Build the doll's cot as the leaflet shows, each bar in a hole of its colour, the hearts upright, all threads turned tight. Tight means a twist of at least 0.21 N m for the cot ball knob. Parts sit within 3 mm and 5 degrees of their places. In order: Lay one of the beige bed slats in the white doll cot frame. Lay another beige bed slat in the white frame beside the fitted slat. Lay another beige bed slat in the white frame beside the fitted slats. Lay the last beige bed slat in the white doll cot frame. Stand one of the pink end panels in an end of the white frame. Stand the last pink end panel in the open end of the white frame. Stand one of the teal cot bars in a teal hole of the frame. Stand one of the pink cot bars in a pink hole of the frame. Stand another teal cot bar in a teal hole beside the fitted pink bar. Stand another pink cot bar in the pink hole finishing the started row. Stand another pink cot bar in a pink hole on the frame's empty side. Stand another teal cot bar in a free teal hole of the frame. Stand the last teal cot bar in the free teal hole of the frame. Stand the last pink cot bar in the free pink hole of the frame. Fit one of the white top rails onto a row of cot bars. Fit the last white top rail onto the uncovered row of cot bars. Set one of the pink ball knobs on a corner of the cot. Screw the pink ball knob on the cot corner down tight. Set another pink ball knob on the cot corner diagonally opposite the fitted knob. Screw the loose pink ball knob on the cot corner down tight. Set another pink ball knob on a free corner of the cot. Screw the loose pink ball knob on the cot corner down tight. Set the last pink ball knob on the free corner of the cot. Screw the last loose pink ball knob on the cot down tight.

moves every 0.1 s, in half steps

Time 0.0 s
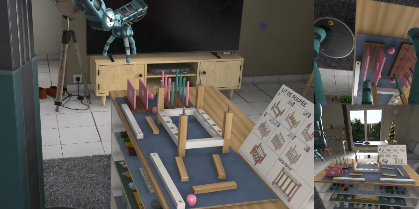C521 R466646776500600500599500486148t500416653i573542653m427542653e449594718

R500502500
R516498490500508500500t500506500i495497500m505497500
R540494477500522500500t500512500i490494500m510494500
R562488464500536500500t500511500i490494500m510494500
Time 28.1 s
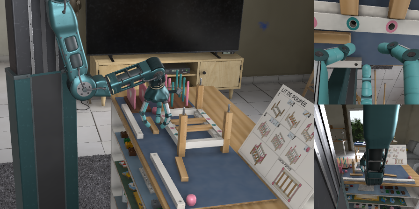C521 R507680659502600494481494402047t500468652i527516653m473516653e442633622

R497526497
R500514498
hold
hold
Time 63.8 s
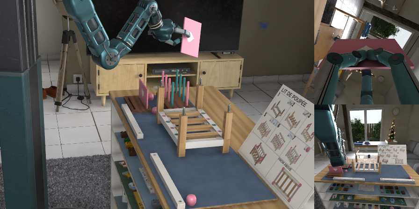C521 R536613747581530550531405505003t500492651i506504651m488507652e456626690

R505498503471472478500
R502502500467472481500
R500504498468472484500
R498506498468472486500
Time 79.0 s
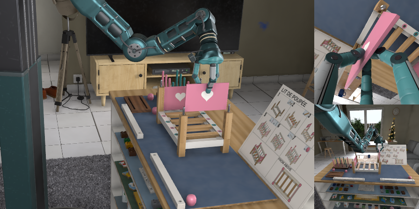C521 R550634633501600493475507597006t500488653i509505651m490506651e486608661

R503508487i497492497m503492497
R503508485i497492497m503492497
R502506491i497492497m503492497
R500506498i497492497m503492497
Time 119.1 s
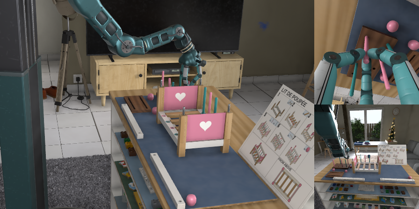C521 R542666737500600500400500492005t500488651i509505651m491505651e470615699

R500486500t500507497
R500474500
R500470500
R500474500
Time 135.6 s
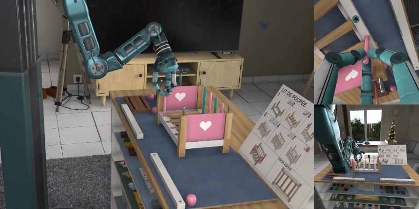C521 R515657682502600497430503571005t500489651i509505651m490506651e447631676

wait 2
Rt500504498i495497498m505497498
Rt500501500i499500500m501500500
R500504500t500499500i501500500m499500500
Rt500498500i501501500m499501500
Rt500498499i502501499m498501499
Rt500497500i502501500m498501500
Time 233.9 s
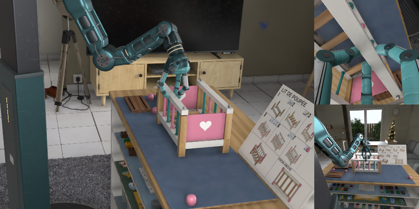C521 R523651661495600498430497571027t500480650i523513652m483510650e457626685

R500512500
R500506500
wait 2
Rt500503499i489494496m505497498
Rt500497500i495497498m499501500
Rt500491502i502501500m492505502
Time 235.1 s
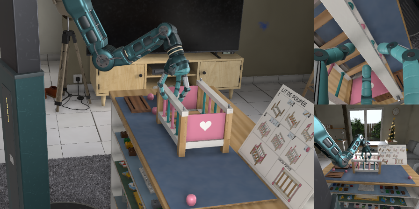C521 R523652661495600498430497571047t500468652i527516653m473516652e456626685

R500492502
R503472503
R509458523
R519456551500504498500
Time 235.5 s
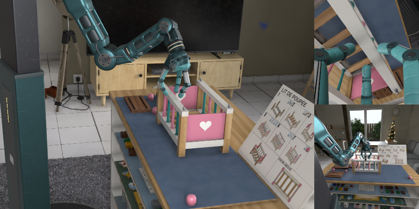C521 R523648662495600498430498572046t500469652i527516652m472516652e459625686

R521468577499510496500
R516488593498516492500
R512504600498520490500
R510508602500522490500
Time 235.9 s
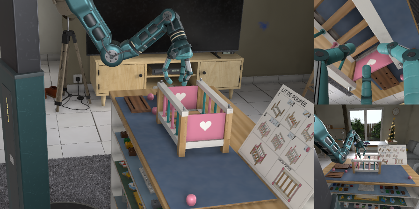C521 R528643682500600497438502579046t500469652i527516652m472516652e462623695

R510506600500522490500
R512506600500522490500
R512512600500522490500
R509518598502522489500
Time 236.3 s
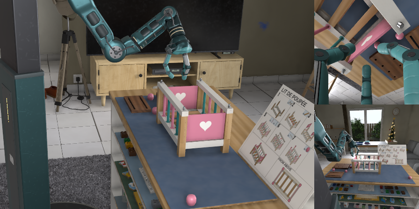C521 R530644704507600496453507588046t500469652i527516652m472516652e462622705

R507534589502522489500
R506558572502522489500
R502582549502518491500
R499596523503514493500
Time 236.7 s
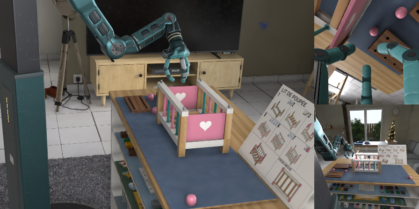C521 R531656720514599495468510594046t500469652i527516652m472516652e461621712

R497600507503510493500
R496600499503510493500
R495586497
R498562498502504498500
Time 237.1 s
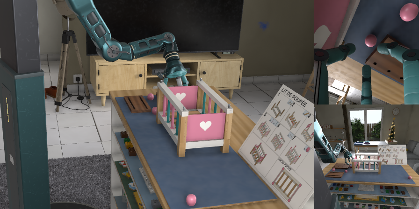C521 R531674720517598495474510596046t500469652i527516652m472516652e457624711

R500538500
R500520500
R502508500
hold
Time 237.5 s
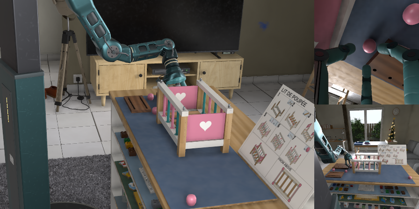C521 R531681720518598495475509596046t500469652i527516652m472516652e457624711

R500502500
hold
hold
R500522500t500501500i498499500m502499500
R500544500t500505499i494496498m506496498
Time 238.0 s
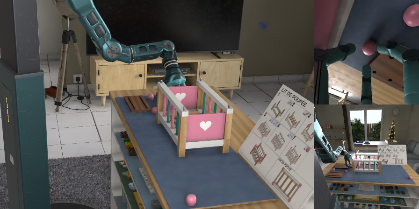C521 R530683720518598495475509596046t500469652i527515652m473516652e457624711

R500548500t500501500i498499500m502499500
R500542500t500505498i494497498m506497498
R502526500t500499501i503501501m498501501
hold
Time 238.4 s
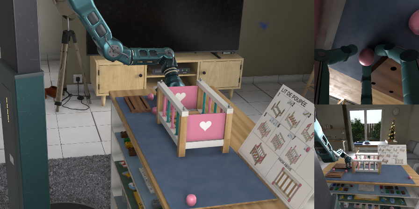C521 R531691720518598495475509596038t500472652i523513652m477514652e458623711

hold
R500502500t500499500
Rt500503500i498499500m502499500
Rt500506500i493496500m507496500
hold
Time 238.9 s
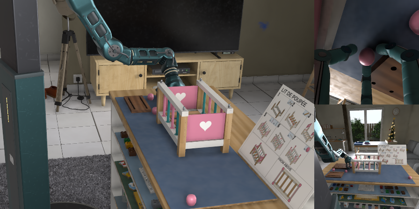C521 R531691720518598495475509596037t500473653i523513652m477513652e458623711

Rt500504498i495497498m505497498
Rt500502500i499499500m501499500
hold
Rt500504499i495497498m505497498
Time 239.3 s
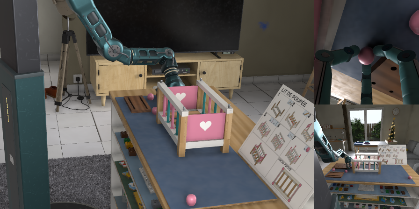C521 R531691720518598495475509596029t500477652i519511652m481511652e458623711

Rt500509496i489494495m511493495
R500500502t500511495i486492493m514492493
R500488502i487493494
R500474500m512493494
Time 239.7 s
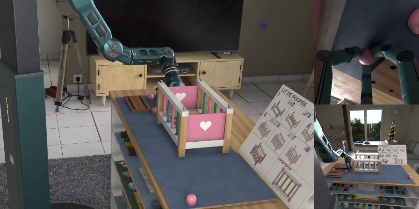C521 R531690720518598495475509596024t500479651i518510651m483510651e458623711

R500470500
R500474500
R500486500
R500496500
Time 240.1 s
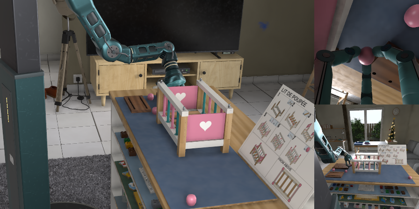C521 R531684720518598495475509596024t500479651i517510651m482510651e457624711

R500500500
hold
hold
R502498500
R502486500e500484500
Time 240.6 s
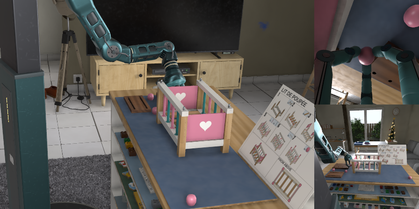C521 R531683720518598495475509596024t500479651i517510651m482510651e457624711

R500470500e500466500
R500458500e500456500
R500452500e500458500
R500452500e500460500
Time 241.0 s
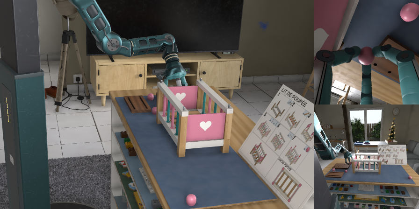C521 R531674720518598495475509596024t500479651i517510651m482510651e457615711

R500458500e500460500
R500464500e500460500
R500466500e500460500
R500466500e500460500
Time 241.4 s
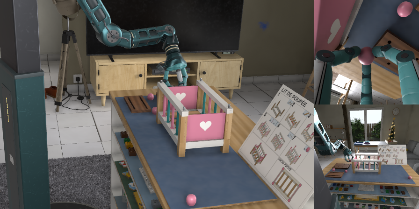C521 R531665720518598495475509596024t500479651i517510651m482510651e457607711

R500474500e500458500
Re500474502
hold
hold
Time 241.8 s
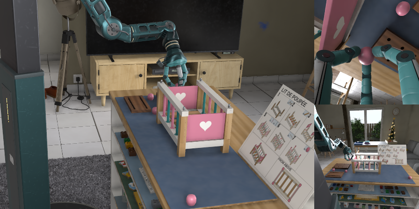C521 R530661720518598495475509596024t500479651i517510651m482510651e457601711

R502500502
hold
R500498500500498500500
R507484503500482502500
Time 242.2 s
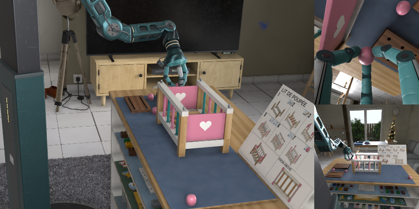C521 R531661720518598495475509596024t500479651i517510651m482510651e457601711

R515468505499464504500
R521458504498452502500
R525456501500448502500
R527456494500446502500
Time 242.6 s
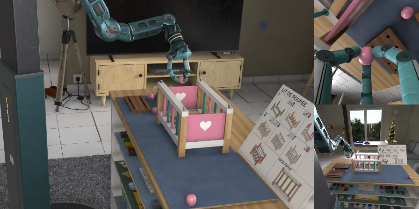C521 R535652721516599500445509583024t500479651i517510651m482510651e456602708

R530460487500448502500
R533466481500448502500
R537470473502446502500
R540472467502446500500
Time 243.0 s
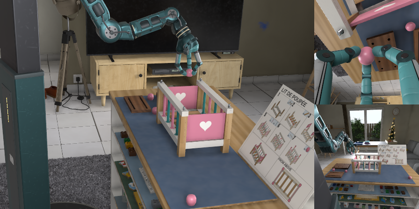C521 R541645718514599506420507559024t500479651i517510651m482510651e458602704

R541474462502446498500
R539480461503446495500
R535488464503448495500
R525504474502462498500
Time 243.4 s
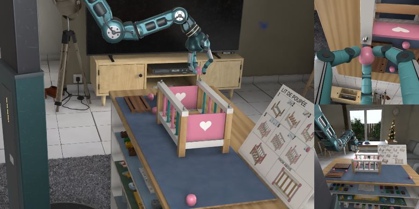C521 R550640709511598514402508519024t500479651i517510651m483510651e463600697

R515516486502476498500
R505518495500488498500
R502510498500494498500
hold
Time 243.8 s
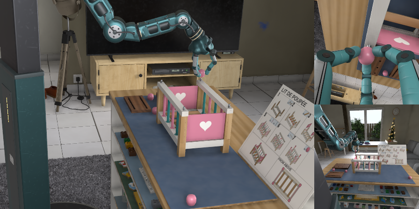C521 R552642707510598515401510507024t500479651i517510651m483510651e464600695

hold
R500508500
R500512500
R498512500
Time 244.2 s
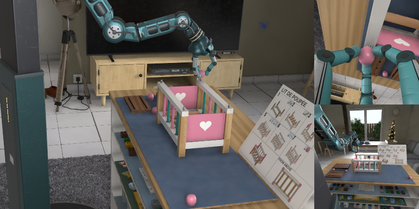C521 R552643707511598516401510506024t500479651i517510651m483510651e464600695

R498510500
R500510500
R500512500
R500512500
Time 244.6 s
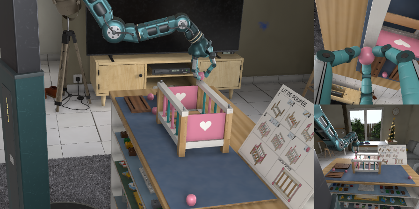C521 R552645707511598516401510506024t500479651i517510651m483510651e463600695

R500510500500502500500
R500506500500514500500
R498504500500530502500
R498506502500560502500
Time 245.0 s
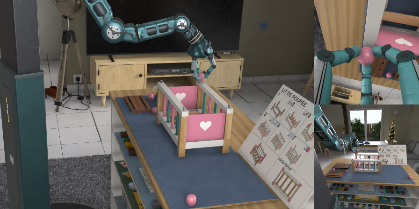C521 R552646707512598515401510514024t500479651i517510651m482510651e463600696

R498506502500588502500
R497506503500604500500
R499506504498610500500
R499506504498612500500t500509497i489492495m512492494
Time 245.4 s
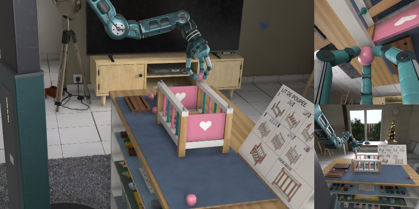C521 R552646708518598504438509578024t500479651i517510651m482510651e467597704

R501506504500612500500
R501506504500590502500i489492495m512492494
R500504502498562502500i488492494m512492494
R500506502498548502500i489492494m512492494
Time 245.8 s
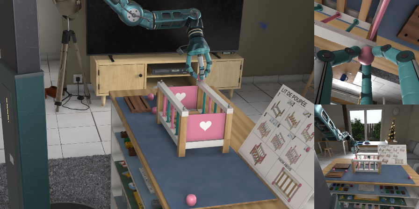C521 R552646708517598491499509600024t500479652i517510651m482510651e480585711

R502506502500544502500i489492494m512492494
R502506502502544502500i489492494m512492494
R500504500500532500500i489492494m512492494
Ri489492494m512491494
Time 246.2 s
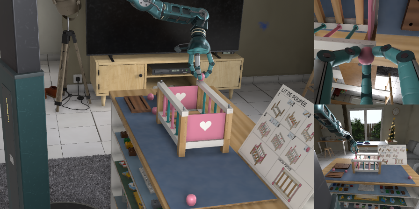C521 R552646708514598486528509596024t500479652i517510651m482510652e490571714

Ri489492495m512491494
Ri489492495m512491494
Rt500508496i490493495m511492494
R500506500503496503500t500503499i495497498m505496498
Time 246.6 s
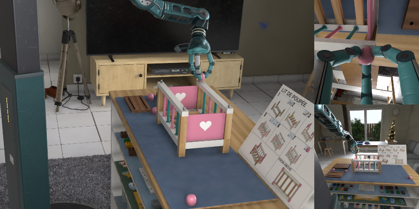C521 R552646708514598486529510595024t500479652i517510651m482510652e490570714

R502506500507492505500t500499500i500500499m501500500
R502506498515468513500t500499500i501501500m499500500
R503506495523436522500t500498500i501501500m498501500
R505504495528416525500t500498500i502501500
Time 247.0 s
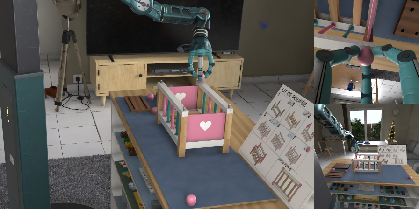C521 R552646708508600496512503599028t500477652i518511651m480511652e487576710

R505502495531408520500t500498500i502501500m498501499
R505502495528406514500
R503502497518406508500t500498500i502501500m498501500
R502502500509404504500i502501501
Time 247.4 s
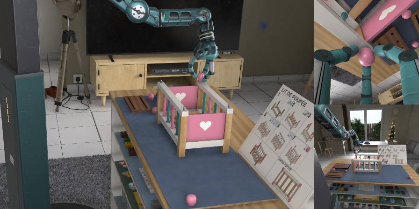C521 R552646707487598516440480578033t500475652i520512651m478512651e484582702

R500502502504404501500i502501501m499501501
R500502502500406500500i502501501
R502502502500406500500
R502502502500428500500
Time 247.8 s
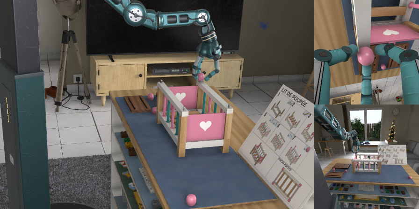C521 R552646708478598504404478519036t500474652i523513652m477513652e483584700

R502502500500466500500
R500504498500490500500
hold
hold
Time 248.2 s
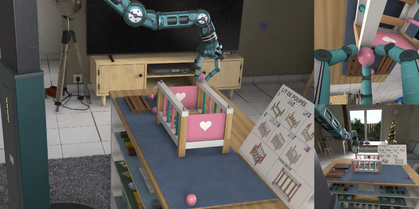C521 R552646708478598501402478504036t500474652i523513652m477513652e482584700

R500502500t500504500i496498500m504498500
hold
Rt500504500i496498500m504498500
Rt500501500i499500500m501499500
Rt500504498i495497497m506497497
